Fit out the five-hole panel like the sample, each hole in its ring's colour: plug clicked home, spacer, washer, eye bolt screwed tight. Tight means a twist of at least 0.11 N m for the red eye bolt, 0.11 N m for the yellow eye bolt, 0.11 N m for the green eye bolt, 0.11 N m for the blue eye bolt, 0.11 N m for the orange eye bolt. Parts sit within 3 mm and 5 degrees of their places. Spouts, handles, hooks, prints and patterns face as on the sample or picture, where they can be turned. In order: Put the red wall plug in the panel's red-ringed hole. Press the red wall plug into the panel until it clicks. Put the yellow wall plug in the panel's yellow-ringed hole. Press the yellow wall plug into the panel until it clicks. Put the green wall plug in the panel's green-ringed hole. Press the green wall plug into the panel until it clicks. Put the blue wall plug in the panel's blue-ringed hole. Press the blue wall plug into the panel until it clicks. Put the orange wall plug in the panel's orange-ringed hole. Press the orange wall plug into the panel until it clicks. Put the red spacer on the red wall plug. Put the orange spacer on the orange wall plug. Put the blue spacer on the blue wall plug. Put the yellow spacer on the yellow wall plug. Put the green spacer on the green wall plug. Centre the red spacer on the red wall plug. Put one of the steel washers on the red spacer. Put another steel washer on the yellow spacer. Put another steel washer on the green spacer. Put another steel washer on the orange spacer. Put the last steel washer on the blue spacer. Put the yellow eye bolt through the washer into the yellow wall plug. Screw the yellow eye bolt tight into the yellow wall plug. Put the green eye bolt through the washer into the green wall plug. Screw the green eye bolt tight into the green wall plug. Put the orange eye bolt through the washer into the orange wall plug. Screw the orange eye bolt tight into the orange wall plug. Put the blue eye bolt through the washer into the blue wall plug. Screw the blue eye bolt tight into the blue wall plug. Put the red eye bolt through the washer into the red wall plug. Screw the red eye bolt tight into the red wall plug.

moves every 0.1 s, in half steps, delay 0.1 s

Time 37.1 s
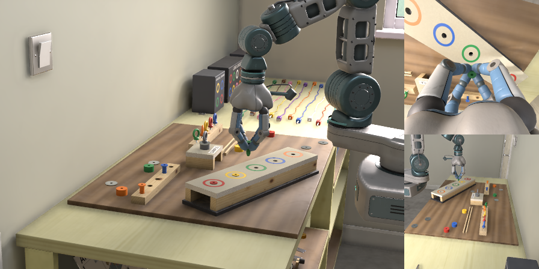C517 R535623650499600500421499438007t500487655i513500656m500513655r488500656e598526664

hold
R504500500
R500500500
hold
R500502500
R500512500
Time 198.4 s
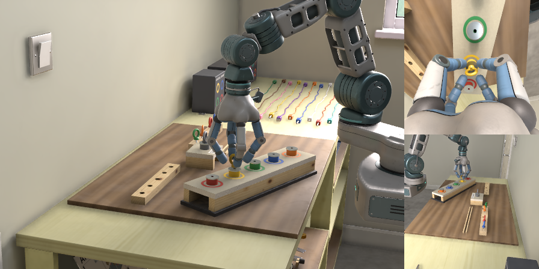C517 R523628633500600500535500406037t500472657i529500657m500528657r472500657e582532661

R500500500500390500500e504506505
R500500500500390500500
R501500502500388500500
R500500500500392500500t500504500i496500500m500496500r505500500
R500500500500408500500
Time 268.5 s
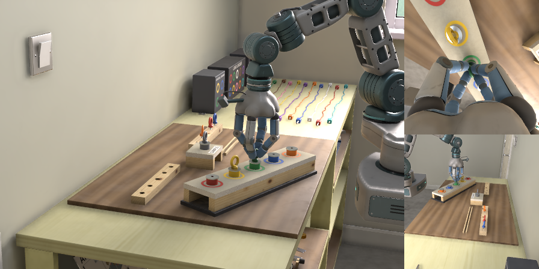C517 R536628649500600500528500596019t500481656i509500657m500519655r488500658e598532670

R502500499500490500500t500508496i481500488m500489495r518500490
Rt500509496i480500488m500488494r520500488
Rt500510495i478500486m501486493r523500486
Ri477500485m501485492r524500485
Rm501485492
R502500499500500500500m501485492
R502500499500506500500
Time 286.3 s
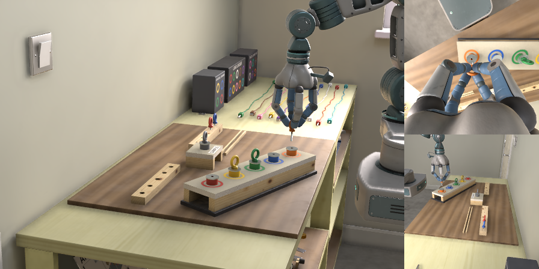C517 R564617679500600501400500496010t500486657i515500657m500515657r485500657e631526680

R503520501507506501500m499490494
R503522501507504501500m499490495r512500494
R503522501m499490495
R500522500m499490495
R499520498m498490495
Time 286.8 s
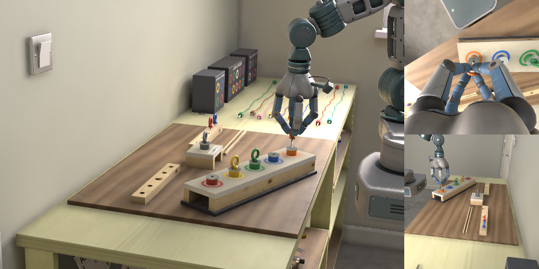C517 R564622680500600506400500499009t500486657i514500657m500515656r485500657e629526680

R502524499m498490495
R500526500m498491496
R498518501t500504498i495500497m500495498r506500497
Ri494500496m500494497
Rt500504498r506500497
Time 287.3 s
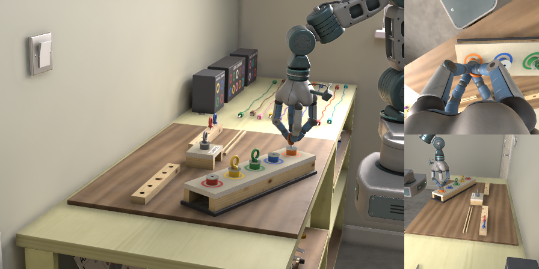C517 R564627679500600506400500499003t500489656i511500655m500511655r489500655e627527679

hold
Rm500493497r507500497
Rt500505497m500493496r507500496
R501500502498500501500i494500497
R503500503494500505500
R504498505488502508500
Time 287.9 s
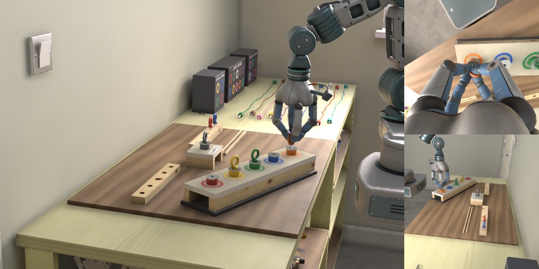C517 R564627680499600504400499499003t500489656i511500655m500511655r489500655e629527680

R505498506484502509500
R505500506485502511500
R505500506485502511500
R504500505486502509500
R502500504489500505500
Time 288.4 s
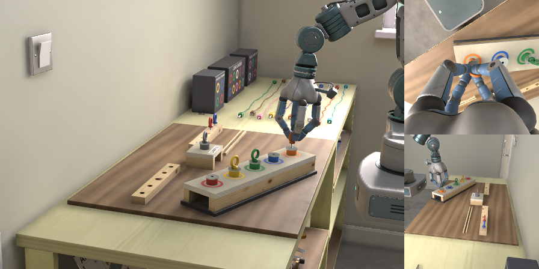C517 R566627681489599490401489502003t500489656i511500655m500511655r489500655e635526680

hold
hold
hold
R500500500499500503500
R500502500
R502504499499500503500
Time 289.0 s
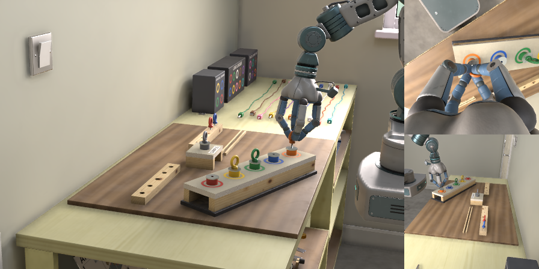C517 R565627681487598488401487502003t500489656i511500655m500511655r489500655e635526680

R500508500
R500508500
R500506500
R500504500
hold
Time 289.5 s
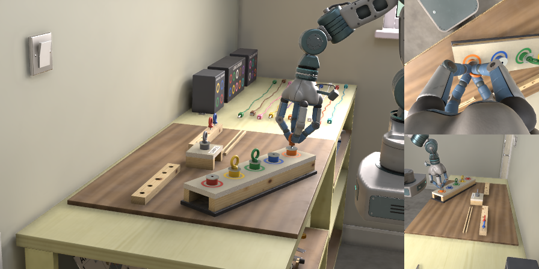C517 R565628681487598488401487502003t500489656i511500655m500511655r489500655e635527680

hold
hold
R500502500
R500506500t500504498m501492496
hold
R500502500500502500500
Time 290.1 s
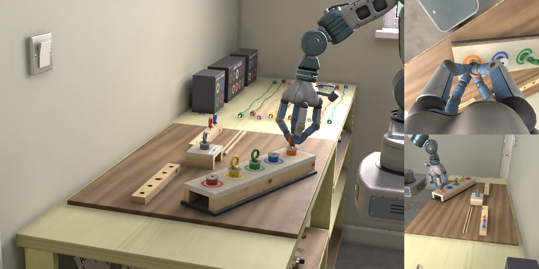C517 R566629681486598487401487502003t500489656i511500655m500511655r489500655e634527680

R502502499500516500500
R501504497500532500500
R502504495500548500500
R502502495500558500500e518504487
R502502495500554500500
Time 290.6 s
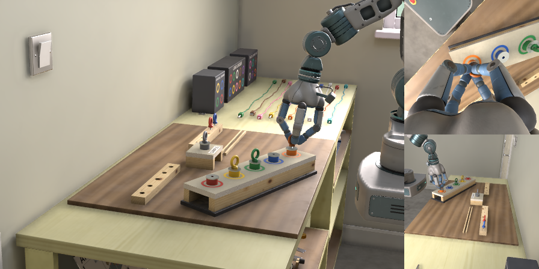C517 R566629680483598492407486533003t500489656i511500655m500511655r489500655e638527679

R502502495500542500500
R499504498500524500500
hold
hold
Rt500503498i496500498m501494496r505500497
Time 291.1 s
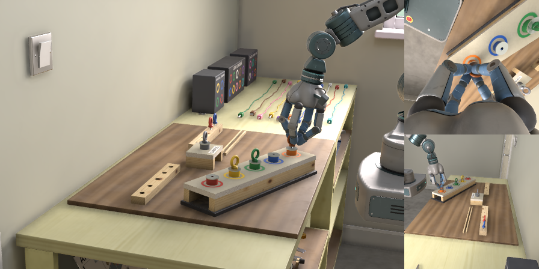C517 R566629680481598496415486551003t500489656i511500655m500511655r489500655e639527678

Rt500501499i499500499m500498499r502500499
Rt500499500i501500500m500501500r499500500
Rt500497500i503500500m500503500r497500500
Rt500495500i505500500m500506500r495500500
Rt500480501i520500502m500520502r481500502
Ri523500502m500518502
Ri516500502m500514502
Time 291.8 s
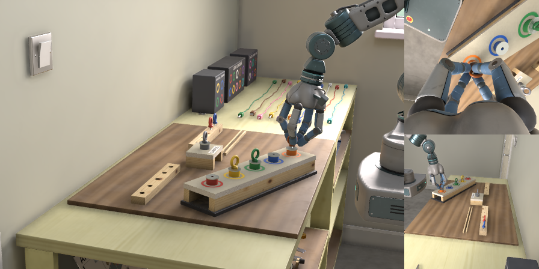C517 R566629680481598496415486551026t500477656i522500656m500522656r478500656e639527678

Rt500495501i506500501
Rm500503501
hold
Rr499500500
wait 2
R489492496506492480500t500501500i499500500m500498500r501500500
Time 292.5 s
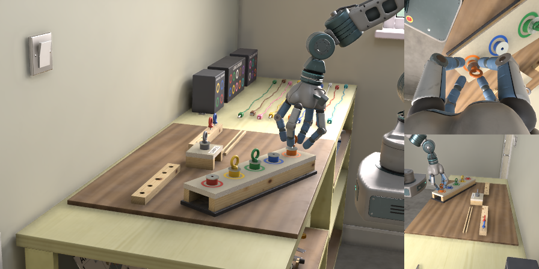C517 R566629680481598496415486551046t500468658i532500657m500532657r468500657e639527678

R480486494511482462500t500504498i494500498m500493498r506500498
R480490496509470472500t500501500i499500500m500499500r501500500
R495496498504454489500t500504499i495500498m500495498r505500498
R504498500501428497500t500502501i499500501m500500501r501500501
R500500500500402500500t500501500i498500500m500497500r502500500
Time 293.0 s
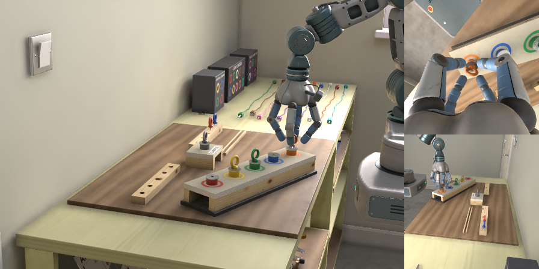C517 R564627679500600500401500515037t500471657i528500656m500528656r472500656e627527679

R497500499500390500500t500501500i500500501m500500501r500500501
R500500500500388500500t500502499i498500499m500497499r502500499
R500500500502390499500t500499501i502500501m500501501r499500501
R500500500502390499500t500502500i497500499m500496499r503500499
R500500500500388500500t500504498i492500497m500492497r508500497
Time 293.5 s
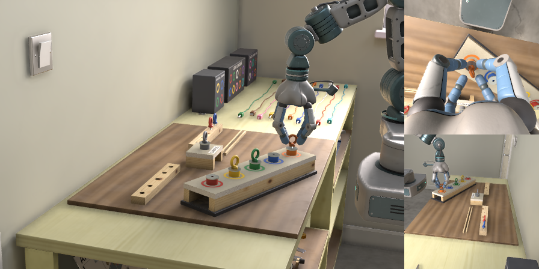C517 R564627679500600500436500423036t500472657i528500657m500527657r472500657e627527680

R500500500500388500500t500501500i500500501m500501500r500500501
R500500500500388500500m500504501
R499500498500388500500r495500502
R500500500500390500500t500498501
R500500500500390500500t500499500
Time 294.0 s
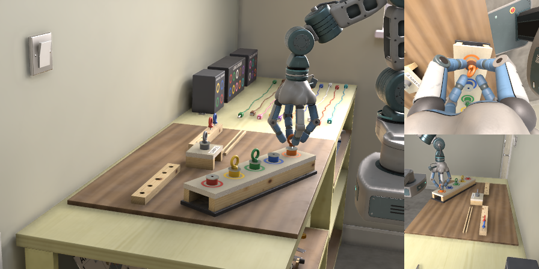C517 R564627679500600500534500406036t500473657i527500657m500527657r473500657e626527680

R500500500501388502500
R500500500501392502500t500505500i495500500m500496500r505500500
R500500500500416500500
R500500500502442499500i495500500m500496500
R500500500500472500500t500505500i495500500m500496500r505500500
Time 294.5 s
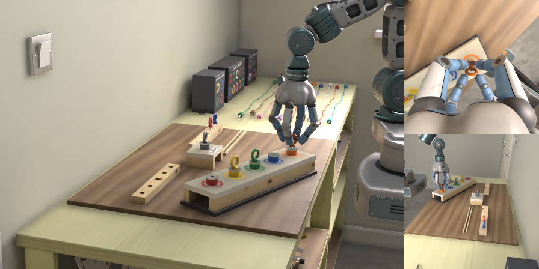C517 R564627679500600500593500463029t500477657i523500658m500524657r476500657e626526680

Rt500505500i495500500m500496500r505500500
R500500500500502500500t500505500i495500500m500496500r505500500
R500500500500506500500t500505500i495500500m500496500r505500500
R500500500500516500500t500501500i495500500m500496500r505500500
R500500500500532500500i495500500m500496500r505500500
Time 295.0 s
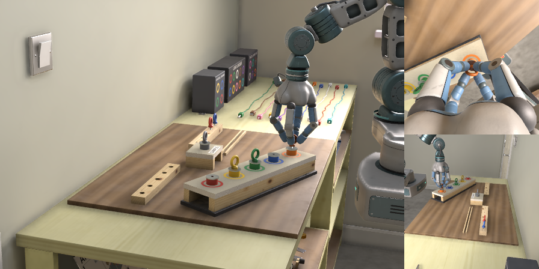C517 R564627679500600500592500461019t500482658i517500658m500519657r483500657e626526680

R500500500500564500500t500499499i494500500m500495500r505500500
R500500500500594500500i499500500m500495500r500500499
R500500500500608500500t500503499i496500498m500497499r503500498
R500500500500612500500t500506498i491500495m500493496r508500496
R500500500500612500500t500509497i487500493m500489494r513500494
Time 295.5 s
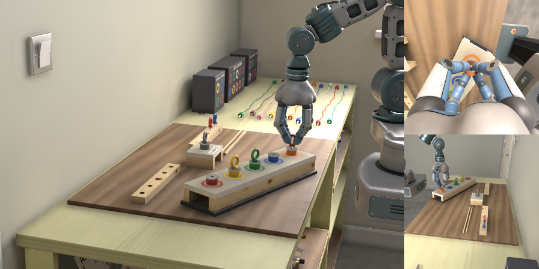C517 R564627679500600500534500406015t500483657i515500658m500517658r484500658e627526680

R500500500500612500500i486500492m500488493r514500493e502506495
R500500500500612500500i487500493
R500498500500612500500t500506497r512500494
R498500501499610498500m500490495
R500498500500610500500
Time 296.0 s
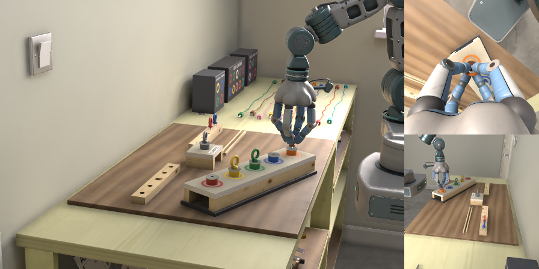C517 R564628679500600500436501423012t500485657i514500657m500516657r486500657e627527680

R501498502501612502500
R500500500498612501500
R500500500498612501500
R501498502500612500500
R501498502500612500500
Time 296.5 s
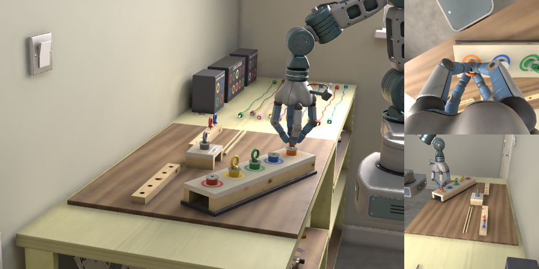C517 R564628679500600500401500516012t500485656i514500657m500516657r486500657e627527680

R500500500500612500500e504506494
R501500502500612500500
R503498501500612500500
R500500500500612500500
R500500500501612502500
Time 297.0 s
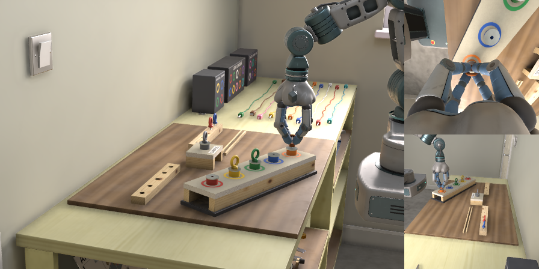C517 R564628679501600500464500593012t500485656i514500657m500516657r486500657e627528679

R502498499501612502500i488501494r512501494
R502498499498612501500i488501494r512501494
R500500500498610501500i488501494r512501493
R500500500500610500500i488501494r513501493
R502498499500612500500i488501494r513501493e505506491
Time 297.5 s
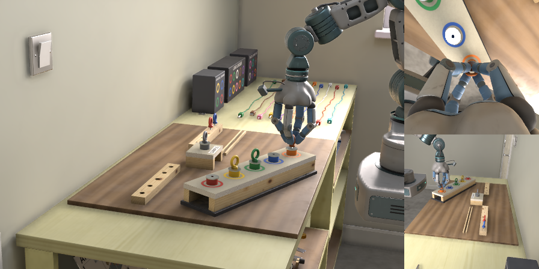C517 R564628679500600500562500578012t500485656i514500657m500516657r486500657e627528679

R500498500500606500500i488501494r512501494
R502498499500578500500i488501494r512501494
R500500500500548500500i488502494r512502494
R500498500500522500500i488502494r512502493
Ri488502494r513502493
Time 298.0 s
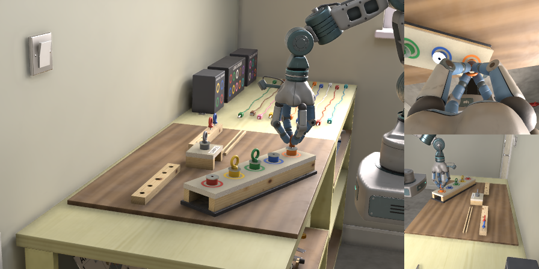C517 R564628679500600500596500527012t500485656i514500658m500516657r486500657e628529678

Ri488502494r513502493
Ri488502494r513502494
Ri488502494m501490495r513502493
Ri488502494m501490495r513502493
Ri488502494m501490495r513502493
Ri488502494m501490495r513502493
Ri488502494m501490495r513502493
Ri488502494m501490495r513502493
Ri488502494m501490495r513502493
Ri488502494m501490495r513502493
Rt500503499i494501497m500495498r506501497
R502498499500498500500t500499500i501500500m500499500r501500500
R502498499500484500500t500498500i502500500m500502500r498500500
R500498500500462500500t500496500i504500500m500504500r496500500
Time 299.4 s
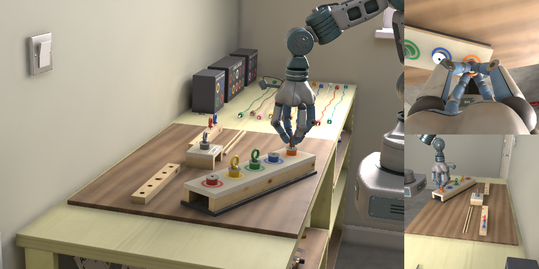C517 R564628679500600500596500530014t500483657i515500658m500517658r485500658e628529678

R500498500500436500500t500490499i513500499m500511499r488500499
R500500500500410500500t500487500i514500499m500513499r487500499
R500500500500396500500t500489500i510500500r490500500
R500500500500390500500t500497501i504500500m500504500r496500500
R500500500500388500500m500499501
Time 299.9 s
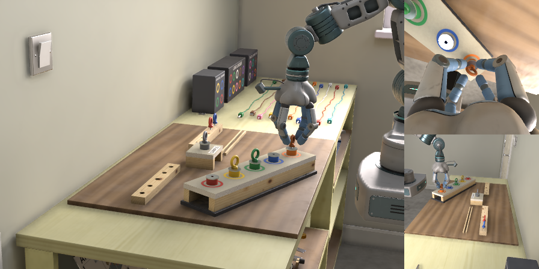C517 R564627679500600500550500586041t500470657i528500657m500530657r472500657e627528679

R500500500500388500500
R498500501500388500500
R500500500500390500500
R500500500500390500500
R500500500500388500500
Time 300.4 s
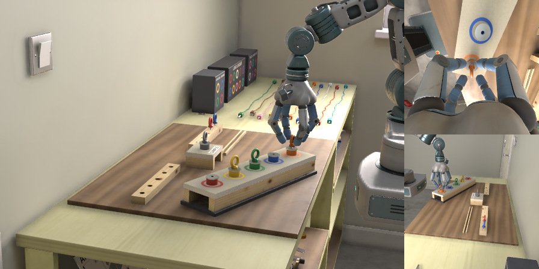C517 R564627679500600500451500587037t500472657i528500657m500528658r472500657e627527680

R500500500502388499500
R500500500502388499500e501504497
R500500500500388500500
R502500499500390500500
R500500500500390500500
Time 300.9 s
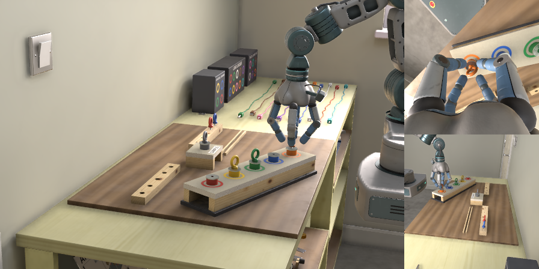C517 R564627679500600500400500501037t500472657i528500657m500528658r472500657e627527680

R500500500500388500500
R500500500500388500500
R500500500502388499500
R499500498502388499500
R500500500500390500500
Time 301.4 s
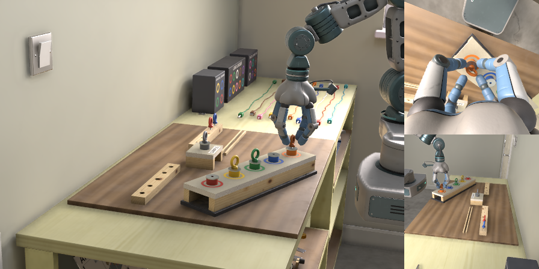C517 R564628679500600500449500414037t500472657i528500657m500528658r472500657e627527680

R500500500500390500500
R500500500500388500500
R500500500500388500500
R500500500500388500500
R500498500501402502500t500505500i495500500m500494500r504500501
